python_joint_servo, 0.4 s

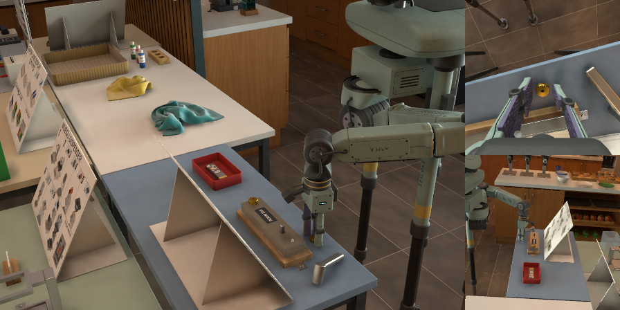R joints -111 104 84 137 76 83 -20, 471 212 819, 0 0 -100, 10 99 0, 38. Torso joints 589. Base. Camera 951 1171 1621, -24 -85 -47, -95 29 -4
arm.servo_j([-1.939, 1.817, 1.474, 2.392, 1.330, 1.455, -0.346])
arm.gripper.move(0.038)
torso.move(0.589)
base.move(0.000, 0.000, 0.000)

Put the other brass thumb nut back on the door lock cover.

arm.servo_j([-1.939, 1.820, 1.474, 2.395, 1.334, 1.454, -0.350])
arm.gripper.move(0.017)
